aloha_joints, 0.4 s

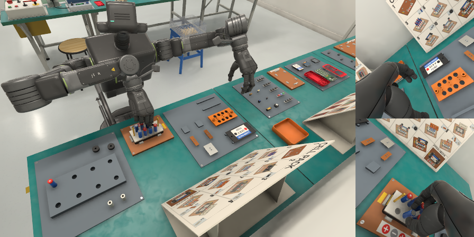R joints 138 29 -89 121 80 -92 91, 491 -51 59, 0 -2 -100, 100 1 0, 10, tips 16 29 124, 15 63 126, 7 45 64, -10 43 56, -22 42 51. L joints 138 66 -80 103 86 -91 36, 553 339 147, 0 0 -100, -100 0 0, 73, tips 15 -3 124, 24 -91 125, 6 -91 125, -10 -41 66, -21 -39 60. Torso joints 72. Base. Camera 960 -217 639, -55 37 -75, 50 86 5
[2.407, 1.156, -1.393, 1.795, 1.500, -1.595, 0.631, 0.76, 0.015, -0.003, 0.124, 0.024, -0.091, 0.125, 0.006, -0.091, 0.125, -0.010, -0.041, 0.066, -0.021, -0.039, 0.060, 2.408, 0.512, -1.554, 2.115, 1.398, -1.604, 1.584, 0.10, 0.016, 0.029, 0.124, 0.015, 0.063, 0.126, 0.007, 0.045, 0.064, -0.010, 0.043, 0.056, -0.022, 0.042, 0.051, 0.072, 0.000, 0.000, 0.000]

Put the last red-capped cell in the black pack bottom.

[2.406, 1.156, -1.394, 1.796, 1.499, -1.594, 0.632, 0.77, 0.015, -0.002, 0.124, 0.024, -0.091, 0.125, 0.006, -0.091, 0.125, -0.010, -0.041, 0.065, -0.021, -0.039, 0.060, 2.456, 0.531, -1.535, 2.086, 1.450, -1.613, 1.546, 0.10, 0.016, 0.029, 0.124, 0.015, 0.065, 0.126, 0.007, 0.043, 0.067, -0.010, 0.042, 0.058, -0.022, 0.041, 0.052, 0.072, 0.000, 0.000, 0.000]
